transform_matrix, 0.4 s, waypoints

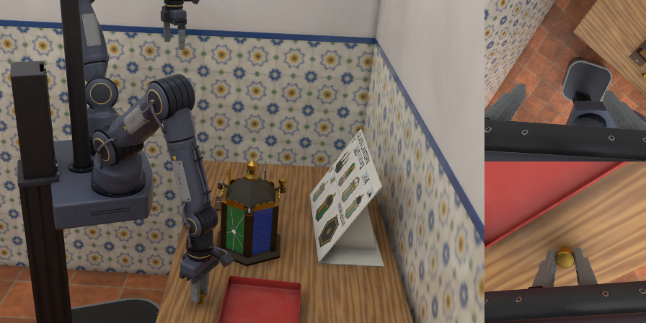R 211 -528 33, 0 0 -100, -77 -64 0, 25. L 341 348 472, 0 0 -100, 22 -98 0, 110. Camera -126 -1804 1040, 30 86 -43, 95 -31 4
right matrix: 0.643 -0.766 0.000 0.211 -0.766 -0.643 0.002 -0.528 -0.001 -0.001 -1.000 0.033; gripper: 0.025
left matrix: 0.976 0.216 -0.003 0.341 0.216 -0.976 -0.001 0.348 -0.003 0.001 -1.000 0.472; gripper: 0.110

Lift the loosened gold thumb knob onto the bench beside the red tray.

right matrix: 0.645 -0.764 -0.003 0.211 -0.764 -0.645 0.000 -0.528 -0.002 0.002 -1.000 0.025; gripper: 0.020
left matrix: 0.976 0.217 -0.003 0.341 0.217 -0.976 -0.002 0.349 -0.003 0.001 -1.000 0.471
